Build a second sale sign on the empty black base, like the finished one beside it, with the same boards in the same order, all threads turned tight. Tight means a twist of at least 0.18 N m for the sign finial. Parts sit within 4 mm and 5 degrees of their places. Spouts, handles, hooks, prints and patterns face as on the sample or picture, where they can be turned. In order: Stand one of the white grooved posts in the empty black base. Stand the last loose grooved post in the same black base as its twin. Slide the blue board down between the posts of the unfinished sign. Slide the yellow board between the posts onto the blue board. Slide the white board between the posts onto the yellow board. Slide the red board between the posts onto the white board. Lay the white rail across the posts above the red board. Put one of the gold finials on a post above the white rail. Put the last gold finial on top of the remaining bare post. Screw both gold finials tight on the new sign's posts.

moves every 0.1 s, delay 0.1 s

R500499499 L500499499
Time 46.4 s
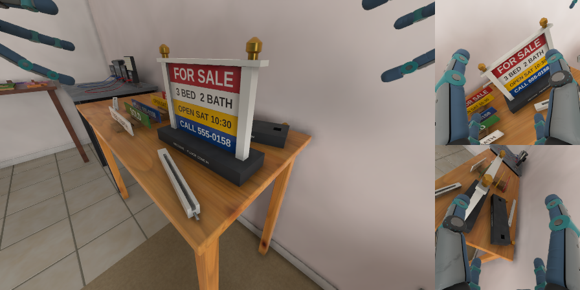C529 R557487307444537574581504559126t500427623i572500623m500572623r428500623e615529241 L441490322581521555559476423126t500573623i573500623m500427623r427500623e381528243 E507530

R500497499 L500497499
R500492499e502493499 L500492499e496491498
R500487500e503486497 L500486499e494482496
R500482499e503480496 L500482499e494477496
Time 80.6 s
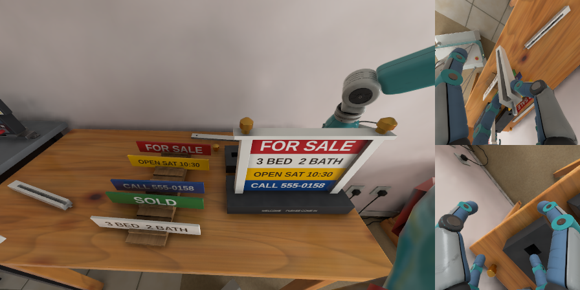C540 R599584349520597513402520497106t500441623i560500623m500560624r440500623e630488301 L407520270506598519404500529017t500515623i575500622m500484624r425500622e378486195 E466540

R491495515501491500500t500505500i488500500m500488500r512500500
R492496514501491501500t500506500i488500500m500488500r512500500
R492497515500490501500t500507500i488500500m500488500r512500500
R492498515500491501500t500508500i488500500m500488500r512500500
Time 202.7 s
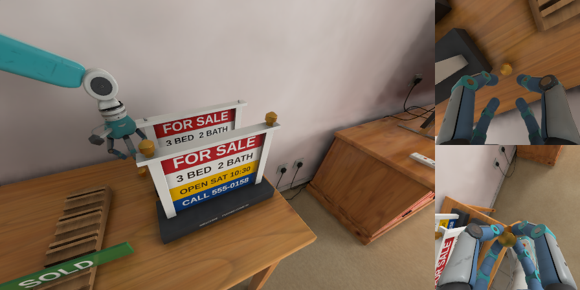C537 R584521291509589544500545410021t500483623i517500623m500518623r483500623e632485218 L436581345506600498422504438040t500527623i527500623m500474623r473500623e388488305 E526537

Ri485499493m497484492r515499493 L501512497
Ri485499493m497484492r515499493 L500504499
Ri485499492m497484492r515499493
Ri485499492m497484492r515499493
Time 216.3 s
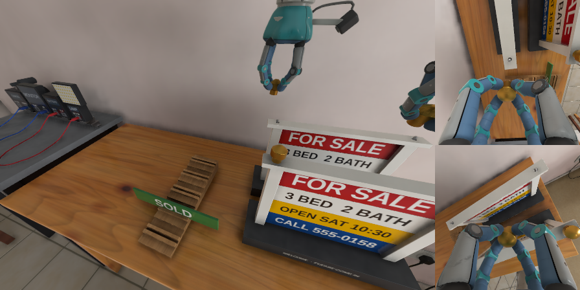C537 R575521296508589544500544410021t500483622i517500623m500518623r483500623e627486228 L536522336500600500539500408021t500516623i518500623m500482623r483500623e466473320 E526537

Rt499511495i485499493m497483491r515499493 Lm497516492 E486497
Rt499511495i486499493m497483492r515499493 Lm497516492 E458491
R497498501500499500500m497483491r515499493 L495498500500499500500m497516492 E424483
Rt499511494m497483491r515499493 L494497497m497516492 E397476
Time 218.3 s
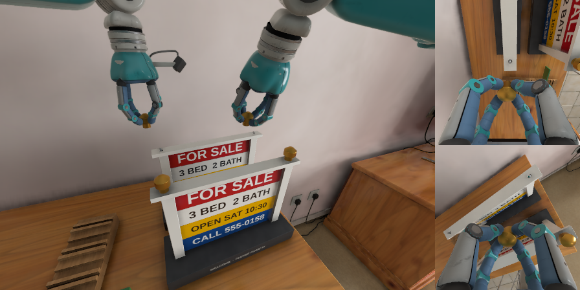C528 R521526331481592533550538422021t500483623i517500623m500518623r483500623e601489300 L463526332500600500592500461021t500516623i518500623m500482623r483500623e417477276 E488529

R516504535488508501500m496483491r515499493 L505502499501482500500m497516492
R516504535488509501500t499511494m496483491r515499493 L505502499500482500500m497516492
R515504534489508501500t499511494m496483491r515499493 L506501499500482500500m497516492
R514506531490507500500m496483491r515499493 L506501499500482500500m497516492
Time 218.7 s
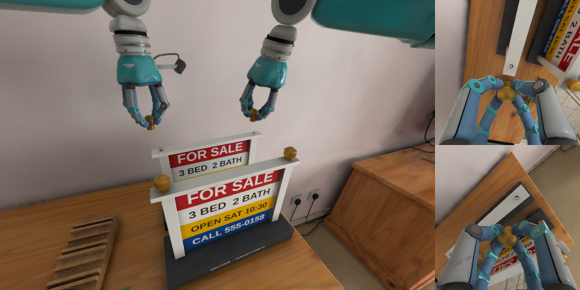C528 R528529348483597516538521410021t500483622i517500623m500518623r483500623e599488301 L466528332500600500600500490021t500516622i518500622m500482623r483500623e419479276 E488529

R512510525492506500500i485499492m496483491r515499493 L505501500500482500500m497516492
R508515517495504500500t499511495i485499493m496483492r515499493 L504502500500483500500m497516492
R506515510497502500500t499511495i485499493m496483492r515499493 L504506499500485500500m497516492
R503513503499501500500t499511495i485499493m496483491r515499493 L504513499501488500500m497516492
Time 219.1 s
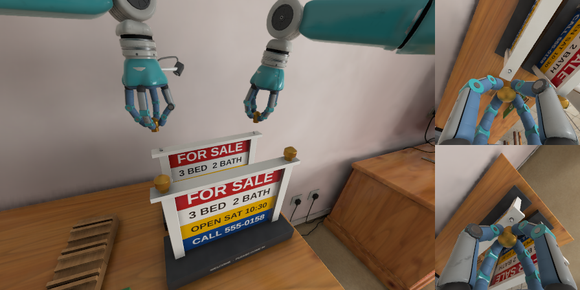C528 R531534356484598508533513406021t500483622i517500623m500518623r483500623e594488303 L467529332500600500599500513021t500516622i518500622m500482623r483500623e421480277 E488529

R501508500i485499492m496483491r515499493 L503516499501493500500m497516492e503508500
Ri485499492m496483491r515499493 L501515498500497500500m497516492e502506500
Rt499511494m496483491r515499493 L500509498t499488494m497516492e501503500
Rt499511494m496483491r515499493 L500503499m497516492
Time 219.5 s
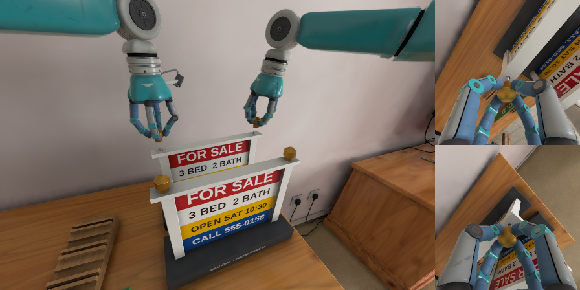C528 R532537356484598508532513406021t500483623i517500623m500518623r483500623e594490302 L468536332500600500597500523021t500516622i518500622m500482623r483500623e422483276 E488529

Ri485499493m496483491r515499493 Lm497516492
Rt499511495i485499493m496483491r515499493 Lm497516492
Rt499511495i485499493m496483491r515499493 Lm497516492
Rt499511495i485499493m496483491r515499493 Lm497516492
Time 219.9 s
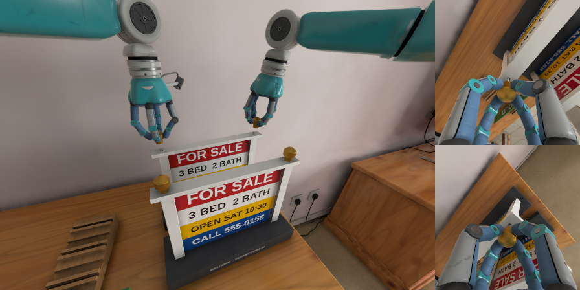C528 R532538356484598508532513406021t500483622i517500623m500518623r483500623e594490302 L468537332500600500597500522021t500516623i518500622m500482623r483500623e422484276 E488529

R499498499m496483491r515499493 Lm497516492
Rm496483491r515499493 Lm497516492
Rt499511494i485499492m496483491r515499493 Lm497516492
Rt499511494i485499492m496483491r515499493 Lm497516492
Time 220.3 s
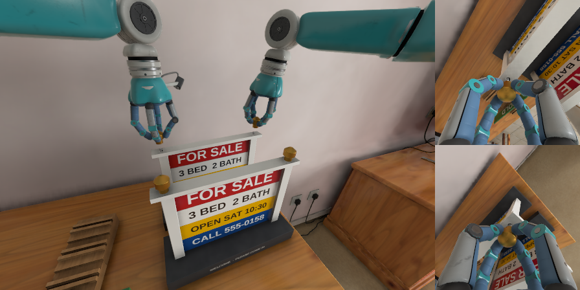C528 R531537356484598508532513406021t500483623i517500623m500518623r483500623e593490302 L468537332500600500597500522021t500516623i518500622m500482623r483500623e422484276 E488529

Rm496483491r515499493 Lm497517492
Rt499511495i485499493m496483491r515499493 Lm497517492
Rt499511495i485499493m496483491r515499493 Lm497517492
Rt499511495i485499493m496483491r515499493 L500501498t499488494m497517492
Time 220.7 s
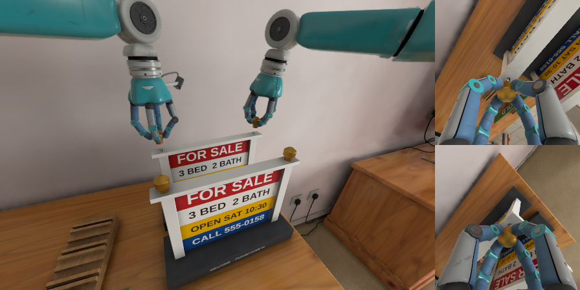C528 R531537356484598508532513406021t500483622i517500623m500518623r483500623e593490302 L468537332500600500597500522021t500516623i518500622m500482623r483500623e422484276 E488529

Rm496483491r515499493 L500503498t499488494m497517492
Rm496483491r515499493 L499505498t499488494m497517492
Rt499511494m496483491r515499493 L499506499501500500500t499488494m497517492
Rt499511494m496483491r515499493 L500505499t499488494m497517492
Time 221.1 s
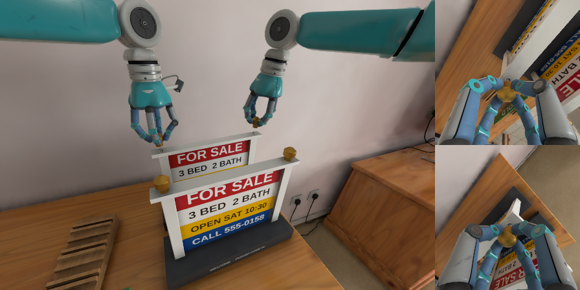C528 R531537356484598508532513406021t500483623i517500623m500518623r483500623e593490302 L468539332500600500597500522021t500516623i518500622m500482623r483500623e421485276 E488529

Rm496483491r515499493 L500503499t499488494m497517492
Rt499511495m496483491r515499493 L501502498m497517492
R500498499t499511495m496483491r515499493 Lm497517492
Rt499511495m496483491r515499493 L500500499i486499493m497517492
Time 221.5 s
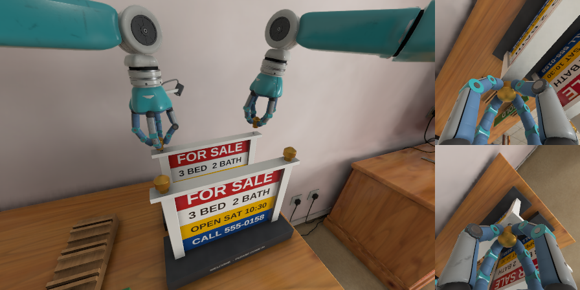C528 R531537356484598508532513406021t500483623i517500623m500518623r483500623e593490302 L468541332500600501597500522021t500516623i518500622m500482623r483500623e421486276 E488529

Rm496483491r515499493 L500500499i486499493m497517492r516499492
Rm496483491r515499493 Li486499493m497517492r516499492
Rt499511494m496483491r515499493 Lt499488494i486499493m497517492r516499492
Rt499511494m496483491r515499493 Lt499488494i486499493m497517492
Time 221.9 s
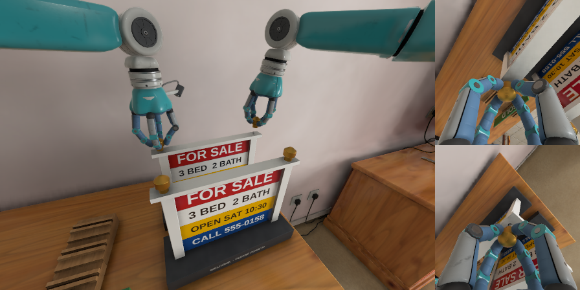C528 R531537356484598508532513406021t500483623i517500623m500518623r483500623e593490302 L468542332500600501597500522021t500516623i517500622m500482623r483500623e421486276 E488529

Rm496483491r515499493 Lt499488494i486499493m497517492
Rt499511495m496483491r515499493 Lt499488494m497517492
R499500498t499511495m496483491r515499493 Lm497517492
R498503498t499511495m496483491r515499493 Lm497517492
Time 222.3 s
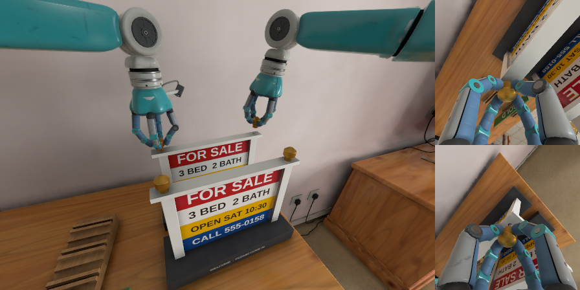C528 R531537356484598508532513406021t500483623i517500623m500518623r483500623e593490302 L468542332500600501597500522021t500516623i517500622m500482623r483500623e421486276 E488529

R498505497m496483491r515499493 Lm497517492
R498506498500500499500m496483491r515499493 Lm497517492
R499505498t499511494m496483491r515499493 Lm497517492
R500503499t499511494m496483491r515499493 Lm497517492
